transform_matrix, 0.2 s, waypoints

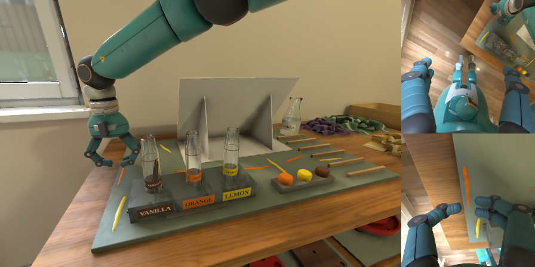R 595 -178 57, -1 0 -100, -55 -83 0, 21, tips 0 -19 130, 12 19 130, -12 19 131. L 439 -22 429, 1 0 -100, 0 -100 0, 126, tips 0 75 145, 12 -74 147, -12 -74 147. Base. Head -46 21. Camera 173 -67 294, 65 -67 -36, -72 -70 0
right matrix: 0.834 -0.552 -0.014 0.595 -0.552 -0.834 0.003 -0.178 -0.013 0.005 -1.000 0.057; gripper: 0.021; thumb: 0.000 -0.019 0.130; index: 0.012 0.019 0.130; middle: -0.012 0.019 0.131
left matrix: 1.000 0.000 0.006 0.439 0.000 -1.000 0.001 -0.022 0.006 -0.001 -1.000 0.429; gripper: 0.126; thumb: 0.000 0.075 0.145; index: 0.012 -0.074 0.147; middle: -0.012 -0.074 0.147
base: 0.000 0.000 0.000
head: -0.799 0.368

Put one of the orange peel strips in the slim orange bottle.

right matrix: 0.833 -0.553 -0.015 0.596 -0.553 -0.833 0.004 -0.179 -0.015 0.005 -1.000 0.041; thumb: 0.000 -0.020 0.130; middle: -0.012 0.019 0.130
head: -0.797 0.366
